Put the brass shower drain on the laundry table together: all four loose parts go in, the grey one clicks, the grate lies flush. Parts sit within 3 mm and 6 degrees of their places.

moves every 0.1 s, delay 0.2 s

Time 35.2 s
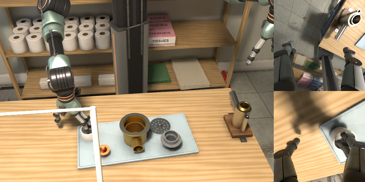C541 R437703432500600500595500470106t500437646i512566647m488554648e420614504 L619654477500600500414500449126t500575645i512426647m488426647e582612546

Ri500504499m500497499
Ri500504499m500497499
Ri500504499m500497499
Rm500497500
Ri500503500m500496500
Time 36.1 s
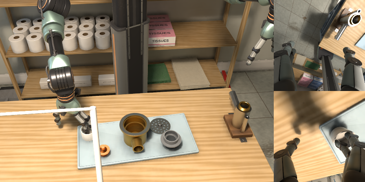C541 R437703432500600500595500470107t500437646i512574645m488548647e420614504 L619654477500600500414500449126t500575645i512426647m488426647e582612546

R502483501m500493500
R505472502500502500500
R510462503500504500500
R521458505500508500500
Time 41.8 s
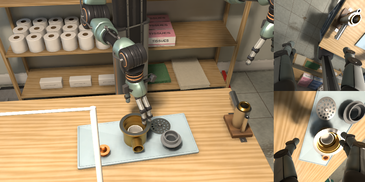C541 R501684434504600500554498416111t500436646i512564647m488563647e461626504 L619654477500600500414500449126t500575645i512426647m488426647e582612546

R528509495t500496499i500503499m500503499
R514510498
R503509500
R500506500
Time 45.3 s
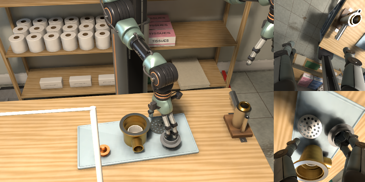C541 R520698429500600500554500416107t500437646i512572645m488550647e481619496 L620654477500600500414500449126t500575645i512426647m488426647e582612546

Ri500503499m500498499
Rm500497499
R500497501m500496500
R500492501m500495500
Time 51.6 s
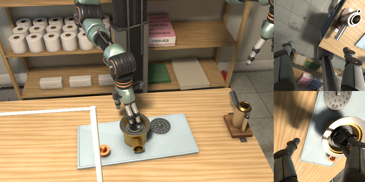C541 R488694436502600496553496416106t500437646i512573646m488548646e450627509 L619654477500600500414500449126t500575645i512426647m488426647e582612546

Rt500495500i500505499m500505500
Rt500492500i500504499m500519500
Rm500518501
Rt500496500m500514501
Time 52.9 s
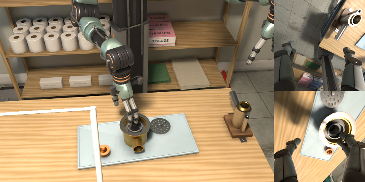C541 R485685432502600496554495416101t500440645i512560647m488557647e447625505 L620654477500600500414500449126t500575645i512426647m488426647e582612546

R472504460502500501500t500507500i500488500m500489500
R476510466501500501500t500508500i500488500m500488500
R483519477t500509500i500488500m500488500
R490520488t500509500i500488500m500488500
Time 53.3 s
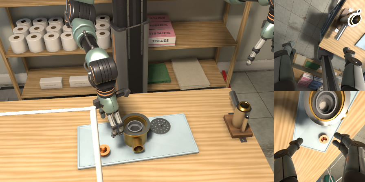C541 R473684414501600500554499416080t500447646i512545646m488543647e447617490 L619654477500600500414500449126t500575645i512426647m488426647e582612546

R496515497499500501500t500509500i500488500m500488500
R499509501t500509500i500488500m500488500
R500504501t500511500i500488500m500488500
R500502501t500512500i500489500m500494500
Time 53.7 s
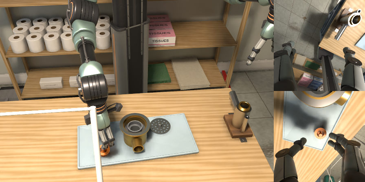C541 R468692407500600500554500416057t500457646i512532647m488530647e451612483 L619654477500600500414500449126t500575645i512426647m488426647e582612546

R501501502t500512500i500495500m500495500
Rt500513500i500496500
Rt500504500
Rt500509497i500490497m500491497
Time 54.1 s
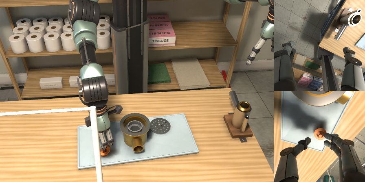C541 R468694407500600500554500416033t500470646i512520647m488520647e452612482 L619654477500600500414500449126t500575645i512426647m488426647e582612546

Rt500505500i500499500m500499500
Rt500510497i500494498m500493498
Rt500498501i500504501m500504501
Rt500500501i500503501m500503501
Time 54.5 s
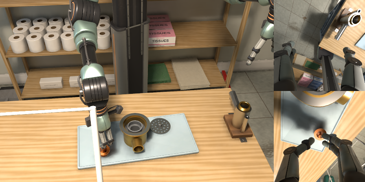C541 R468694407500600500554500416017t500480644i512514645m488514645e452612482 L619654477500600500414500449126t500575645i512426647m488426647e582612546

hold
hold
hold
hold
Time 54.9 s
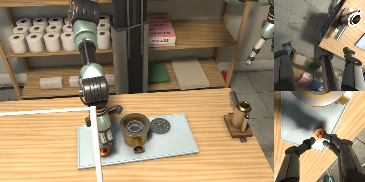C541 R468694407500600500554500416019t500481645i512517646m488517647e452612482 L619654477500600500414500449126t500575645i512426647m488426647e582612546

R500502501
R500507501
R500510500
R500511500
R500510501
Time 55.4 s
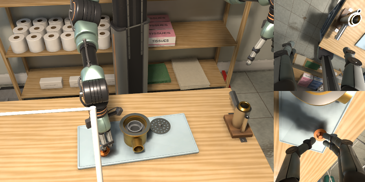C541 R468696407500600500554500416018t500482646i512517646m488517647e453612482 L619654477500600500414500449126t500575645i512426647m488426647e582612546

R501507502
R500503502
R500500502
hold
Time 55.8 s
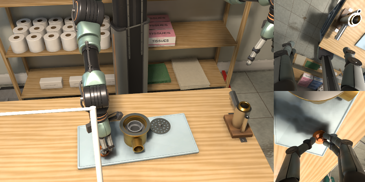C541 R468701407500600500554500416018t500482646i512517646m488517647e456609479 L619654477500600500414500449126t500575645i512426647m488426647e582612546

R500499502
hold
hold
Rt500504500i500496500m500495500
Rt500505500i500495500
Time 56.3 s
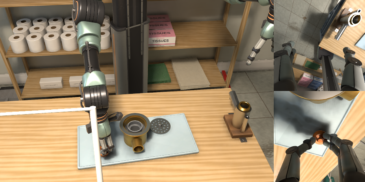C541 R468702407500600500554500416018t500482646i512517646m488517647e457609479 L619654477500600500414500449126t500575645i512426647m488426647e582612546

Rt500505500m500494500
R500498502t500505500i500495500m500494500
Rt500505500i500495500m500494500
Rt500505500i500495500m500494500
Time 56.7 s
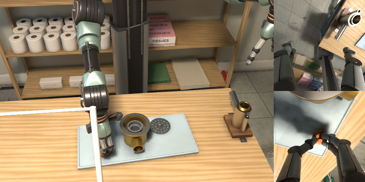C541 R468702407500600500554500416009t500486646i512513647m488512647e457609479 L619654477500600500414500449126t500575645i512426647m488426647e582612546

Rt500500499i500495500m500499500
Rt500499499i500495500m500500499
Rt500504498i500499499m500496498
Rt500507498m500495498
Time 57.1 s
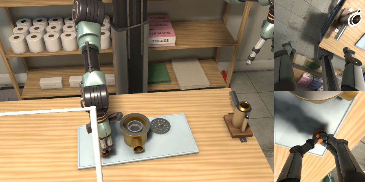C541 R468702407500600500554500416004t500488646i512508647m488510648e457609479 L619654477500600500414500449126t500575645i512426647m488426647e582612546

R500497502
R500492502i500499499
R500485502t500504499i500497499
R501474502m500495498
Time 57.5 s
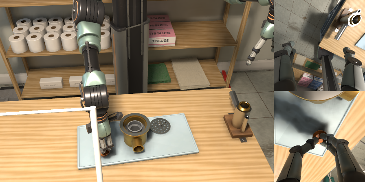C541 R468701407500600500554500416002t500490645i512509647m488509647e457609479 L619654477500600500414500449126t500575645i512426647m488426647e582612546

R502466504
R509459508
R517458513
R527467519
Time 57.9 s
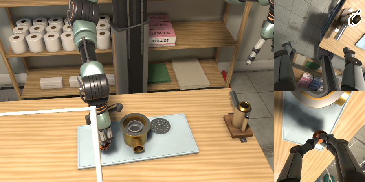C541 R469689407500600499554500416002t500490646i512508646m488509647e451612483 L619654477500600500414500449126t500575645i512426647m488426647e582612546

R535476524
R540487526501500500500
R540494526
R535501524
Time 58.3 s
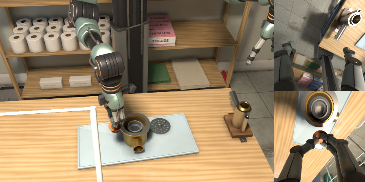C541 R481677415500600499554499416002t500490646i512508646m488509647e450617489 L619654477500600500414500449126t500575645i512426647m488426647e582612546

R528506520
R516508512
R508508506
R502506502
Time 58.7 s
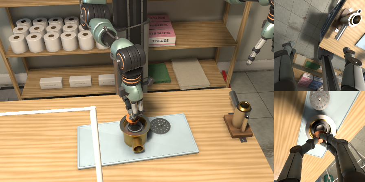C541 R495678424500600500554500416002t500490646i512508646m488509647e459621496 L620654477500600500414500449126t500575645i512426647m488426647e582612546

R500504501
R499502501
hold
hold
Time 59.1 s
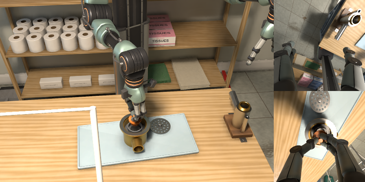C541 R496681425500600500554500416002t500490646i512508646m488509647e461622497 L619654477500600500414500449126t500575645i512426647m488426647e582612546

R499501500499500500500
R499504499498500500500
R499509500
R500513501
R500515502499500500500
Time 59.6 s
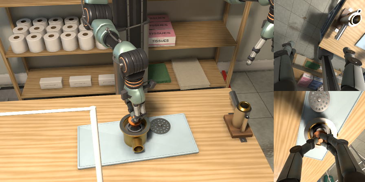C541 R496682424500600499554499416002t500490646i512508646m488509647e461622497 L619654477500600500414500449126t500575645i512426647m488426647e582612546

R500514501
R499514502
R500512501
R500509501
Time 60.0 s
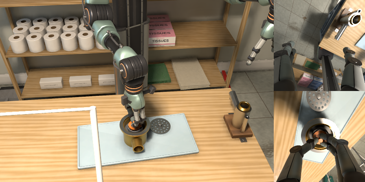C541 R496689424500600498554498416002t500490646i512508646m488509647e462623498 L619654477500600500414500449126t500575645i512426647m488426647e582612546

R500506501
hold
hold
hold
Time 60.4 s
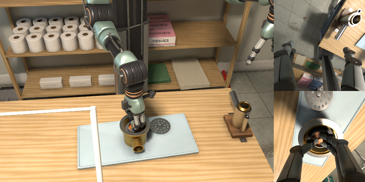C541 R496693424500600498554498416002t500490646i512508646m488509647e463622497 L619654477500600500414500449126t500575645i512426647m488426647e582612546

Rm500497499
R500500502t500501500i500499500m500499500
R500499502t500499500i500501500m500501500
R500497502t500498500i500502500m500502500
R501489503t500496500i500504500m500503500
R503479504t500495500i500505500m500504500
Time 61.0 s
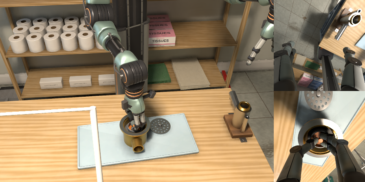C541 R496693424500600498554498416003t500489646i512509647m488510647e463622497 L619654477500600500414500449126t500575645i512426647m488426647e582612546

R512471509t500495500i500506500m500505499
R523469516501500500500i500504500m500503499
R534480522t500499500i500502500
R541495525501500500500
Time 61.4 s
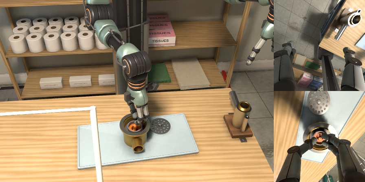C541 R498685426500600498554498416011t500485646i512513646m488514647e462623499 L619654477500600500414500449126t500575645i512426647m488426647e582612546

R538513524
R533526521501500500500
R521534515
R511534508
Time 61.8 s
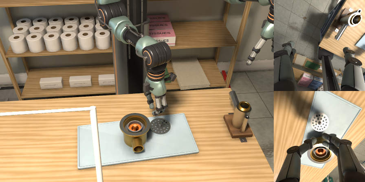C541 R516685437500600499554499416014t500484646i512515646m488515646e474625505 L620654477500600500414500449126t500575645i512426647m488426647e582612546

R503526504
R501517502
R500508501
R500504501
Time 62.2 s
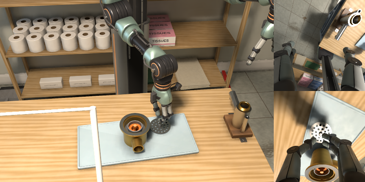C541 R520698440500600500554500416014t500484646i512515646m488515646e479624507 L620654477500600500414500449126t500575645i512426647m488426647e582612546

hold
R499500501
hold
hold
hold
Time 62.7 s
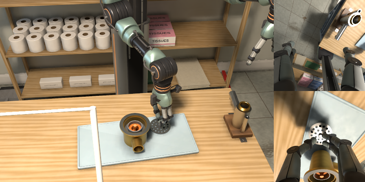C541 R521700440500600500554500416014t500484646i512515646m488515646e480624506 L620654477500600500414500449126t500575645i512426647m488426647e582612546

hold
R500503500t500498499i500502500m500502500
R500508500
R500511500t500498500i500502500
R499512500
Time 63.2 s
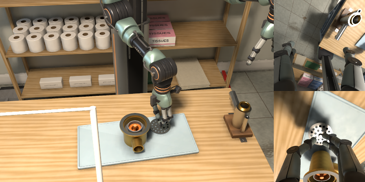C541 R521701440500600500554500416015t500484646i512515646m488515646e480624506 L620654477500600500414500449126t500575645i512426647m488426647e582612546

R499510501
R500507501
R500503501
R500501501
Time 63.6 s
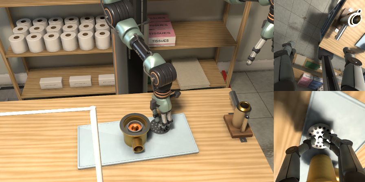C541 R521707439500600500554500416018t500482646i512517646m488517646e481623504 L620654477500600500414500449126t500575645i512426647m488426647e582612546

hold
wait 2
Rt500505500i500495500m500496500
hold
Rm500496500
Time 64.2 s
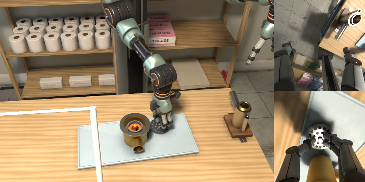C541 R521707439500600500554500416018t500482645i512517646m488517646e481622504 L619654477500600500414500449126t500575645i512426647m488426647e582612546

Rt500505500i500495500m500495500
Rt500505500i500495500
Ri500495500m500496500
R499501501t500500501i500495500m500499500
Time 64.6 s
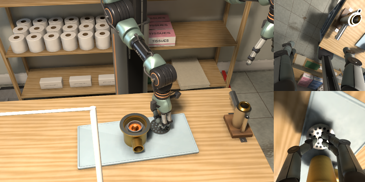C541 R521707439500600500554500416009t500486645i512512647m488513646e481622504 L620654477500600500414500449126t500575645i512426647m488426647e582612546

Rt500502499i500499499m500498499
Rt500505497i500497498m500496498
Rt500508497i500496498m500495498
R499498501t500507497
R499491501
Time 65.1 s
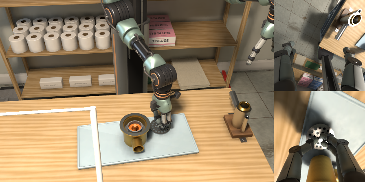C541 R521707439500600500554500416004t500489645i512509646m488510646e481622504 L620654477500600500414500449126t500575645i512426647m488426647e582612546

R499479501m500495498
R500467501i500496498
R500457501m500494498
R499450501
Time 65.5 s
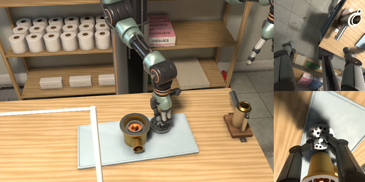C541 R521702439500600500554500416003t500490645i512508646m488511646e480623505 L620654477500600500414500449126t500575645i512426647m488426647e582612546

R490454496
R477463487
R464476479
R458489475501500500500
